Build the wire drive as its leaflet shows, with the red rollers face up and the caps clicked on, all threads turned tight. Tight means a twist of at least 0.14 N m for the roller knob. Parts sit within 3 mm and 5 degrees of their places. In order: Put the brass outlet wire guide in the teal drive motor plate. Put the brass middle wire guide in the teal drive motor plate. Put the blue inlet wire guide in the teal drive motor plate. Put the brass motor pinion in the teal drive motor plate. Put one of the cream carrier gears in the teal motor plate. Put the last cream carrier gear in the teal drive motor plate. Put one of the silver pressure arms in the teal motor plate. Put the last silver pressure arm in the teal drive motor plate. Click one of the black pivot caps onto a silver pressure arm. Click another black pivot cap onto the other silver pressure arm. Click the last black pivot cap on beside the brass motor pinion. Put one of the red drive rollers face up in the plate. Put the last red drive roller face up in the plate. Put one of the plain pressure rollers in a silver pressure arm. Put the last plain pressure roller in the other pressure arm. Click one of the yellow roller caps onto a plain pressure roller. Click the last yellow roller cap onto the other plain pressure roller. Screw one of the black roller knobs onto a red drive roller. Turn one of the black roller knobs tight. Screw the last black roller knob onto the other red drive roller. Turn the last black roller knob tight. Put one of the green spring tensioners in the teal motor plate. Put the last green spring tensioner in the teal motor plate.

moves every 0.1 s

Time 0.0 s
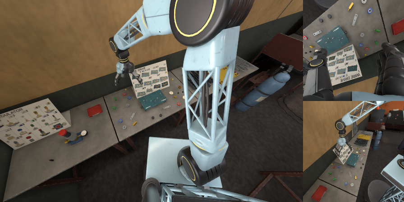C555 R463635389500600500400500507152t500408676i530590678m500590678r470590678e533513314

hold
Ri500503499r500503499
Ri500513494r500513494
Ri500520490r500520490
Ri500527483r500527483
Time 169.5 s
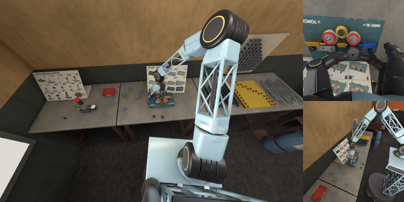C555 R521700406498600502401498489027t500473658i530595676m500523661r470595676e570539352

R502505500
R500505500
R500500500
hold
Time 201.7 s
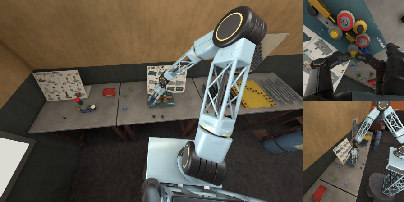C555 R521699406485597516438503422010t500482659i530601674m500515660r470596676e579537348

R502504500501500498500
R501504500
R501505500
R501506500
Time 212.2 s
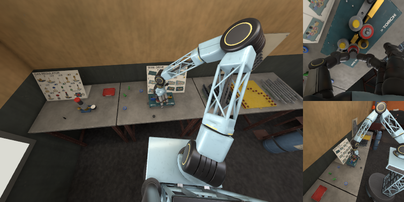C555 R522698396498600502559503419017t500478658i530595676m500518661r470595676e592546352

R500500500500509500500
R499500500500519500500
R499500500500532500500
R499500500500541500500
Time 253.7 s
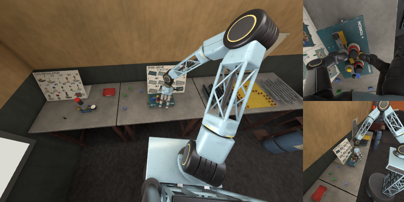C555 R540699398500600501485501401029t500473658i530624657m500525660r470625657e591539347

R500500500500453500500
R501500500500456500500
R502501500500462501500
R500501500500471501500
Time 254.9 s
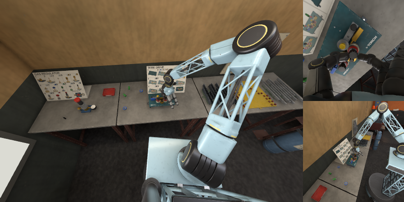C555 R540699398500600500559500419021t500477658i530624657m500521660r470625657e603546348

Rt500499500m500495500
Rt500498500m500495500
Rt500499500m500499500
R500500500500502500500t500504498i500499501m500494496r500497503
R499500500500510500500t500508496i500495504m500488493r500493506
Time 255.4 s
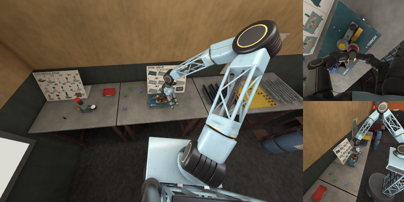C555 R540699398500600500558500419018t500476658i530624658m500518660r470624657e603546348

R499500500500520500500t500511494i500491507m500483490r500493506
R499500500500532500500t500510495i500492506r500492506
R499500500500541499500t500511495i500492506m500482490r500492506
R499500500499546499500i500492505r500492506
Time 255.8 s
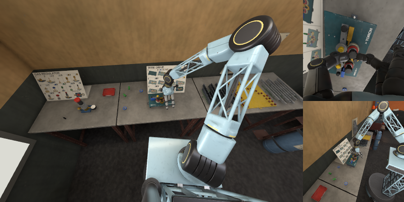C555 R540699398500600500520500402018t500477658i530615665m500518660r470615665e596542347

R499500501499548500500i500492505r500492505
R499500501500549500500i500492505r500492505e477489498
R499500501500550499500i500492505r500493504
R499500501500550499500i500492505r500492504
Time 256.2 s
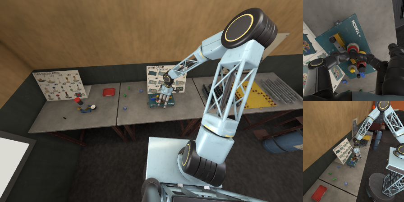C555 R540699398500600500459500409018t500477658i530606671m500518661r470606671e586537346

R499500501500540500500i500492504
R499500501500527500500r500494503
R499500501500519500500i500496502r500494503
R499500501500517500500
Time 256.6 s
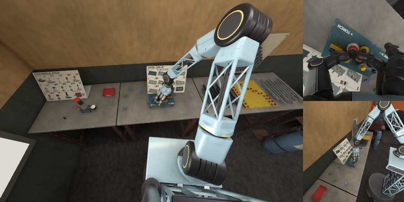C555 R540699398500600500417500445018t500477658i530597675m500518661r470597675e578534346

R499500501500517500500
R500500502500517500500
R499500502500522500500
R500501502500536500500
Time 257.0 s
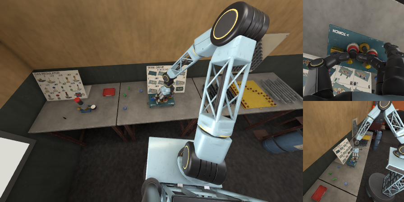C555 R540699398500600500406500465018t500477658i530596676m500518661r470595676e574533345

R500501502500549500500
R500500502500556500500
R500501503500558500500
R501501503499559500500
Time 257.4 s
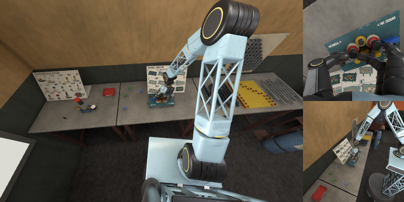C555 R540699398500600500411500545018t500477658i530596676m500518661r470595676e563530344

R501501503500555500500
R501500502500541500500
R501500502500527499500
R501501502500521500500
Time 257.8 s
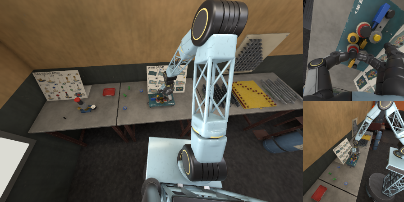C555 R540699399500600500454500589018t500477658i530596676m500518661r470595676e554530343

R501501502500519500500
R501501502500519500500
R502501501500522500500
R502501501501536500500
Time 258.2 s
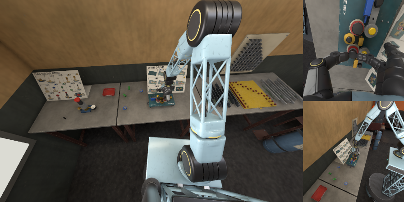C555 R540699399500600499478501598018t500476658i530596676m500517661r470595676e550529343

R502501501500550499500
R502501501500558499500
R502501501500559499500
R502501500501559500500
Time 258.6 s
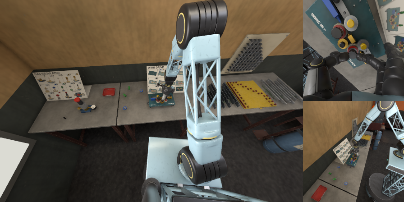C555 R540699399500600500558500582018t500476658i530596676m500517661r470595676e539530341

R502501500500559500500
R502501500500559499500
R501501500500558499500
R501501500500557499500
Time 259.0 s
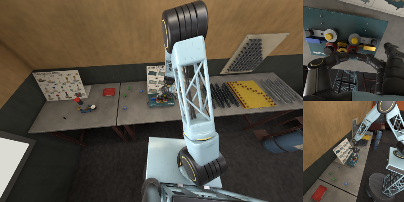C555 R541699398500600500600501510018t500476658i530596676m500517661r470595676e528531339

R501501500500556499500
R500501500500555499500
R500501500500553499500
R500501500500541499500
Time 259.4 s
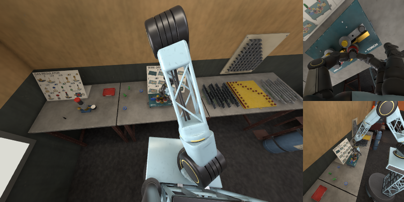C555 R540699398500600500576500435018t500477658i530596676m500518661r470595676e515535337

R500501501500527500500
R501501501500519500500
R501501501500517500500
R501501501499516499500
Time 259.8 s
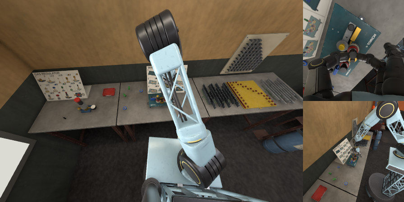C555 R540699398500600501550501413018t500477658i530596676m500518661r470595676e510537336

R500501501499516500500
R500501501500518500500
R500501501500528500500
R500501501500540500500
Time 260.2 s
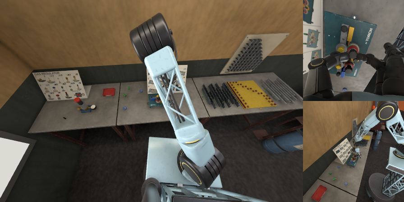C555 R540699398500600500521500402018t500477658i530596676m500518661r470595676e505539336

R500501501500543500500
R500501501500536500500
R500501501500524500500
R500501501500511500500
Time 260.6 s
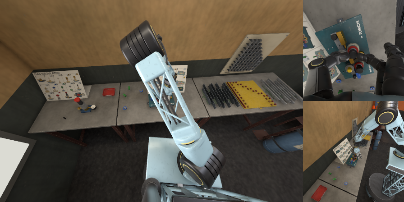C555 R540699398500600500470500405018t500477658i530596676m500518661r470595676e498543334

hold
hold
R501500501500498500500t500508496i500499500m500486493
R501500501500497500500t500503499m500495498
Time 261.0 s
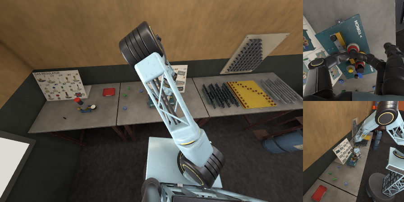C555 R540699398500600500468500405018t500477658i530595676m500518661r470595676e498543334

R501500501500494500500t500499500i500501500m500501500
R500500501499488500500i500501500
R501500500499478500500t500498500
R501500499500468500500t500498500m500501500
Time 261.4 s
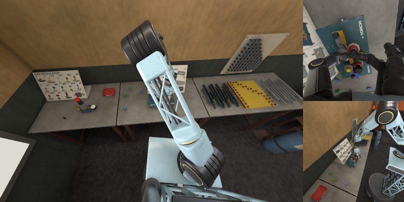C555 R540699398500600500484500401020t500477658i530596676m500520661r470595676e500542334

R502500499500459500500t500496500m500503500
R501500500500453500500t500495500i500509495m500506499r500510495
R501500501500450500500t500497500i500516491r500517491
R501500500500449500500i500520487m500503499r500519489
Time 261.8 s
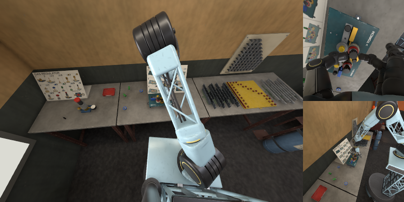C555 R540699398500600500548500412028t500473658i530604672m500524660r470604672e510537336

R501500500500449500500i500516489r500516489
R501500500500448500500i500513490r500512491
R500499501500446501500i500508493r500509492
R500499501500444501500i500505496r500506495
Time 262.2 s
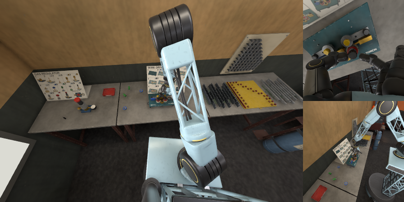C555 R541699398500600500596500470030t500473658i530622659m500525660r470622660e522533338

R501500501500444500500r500503497
R500500501500444500500r500505496
R499499501499444501500r500503497
R500499501499444501500r500502498
